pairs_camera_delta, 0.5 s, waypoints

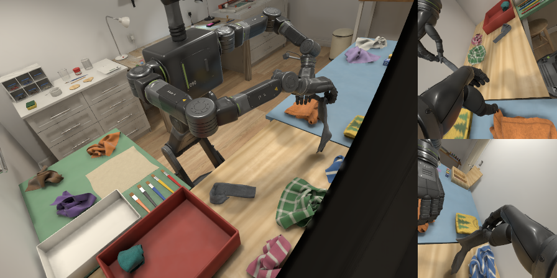R 436 -150 914, 55 56 62, 79 -59 -18, 0, tips 16 44 121, 22 59 125, 4 58 124, -13 55 122, -28 57 110. L 429 -192 1131, 14 79 59, 39 -59 70, 60, tips 15 -9 124, 21 -84 125, 4 -84 125, -13 -85 122, -28 -87 109. Base. Camera 1619, -17 -75 -64

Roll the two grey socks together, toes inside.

R: position x=-32 y=+13 z=+54 rotation rx=-1.0 ry=-3.2 rz=+2.7 thumb thumb_x=+0 thumb_y=+6 thumb_z=-3 index index_x=-1 index_y=-6 index_z=-2 middle middle_x=+0 middle_y=-1 middle_z=-1 ring ring_x=+0 ring_y=+0 ring_z=+0 little little_x=+0 little_y=+0 little_z=+0 | L: position x=+0 y=+0 z=+0 thumb thumb_x=+0 thumb_y=+0 thumb_z=+0 index index_x=+0 index_y=+0 index_z=+0 middle middle_x=+0 middle_y=+0 middle_z=+0 ring ring_x=+0 ring_y=+0 ring_z=+0 little little_x=+0 little_y=+0 little_z=+0 | base forward=+0 left=+0 turn_left=+0.0
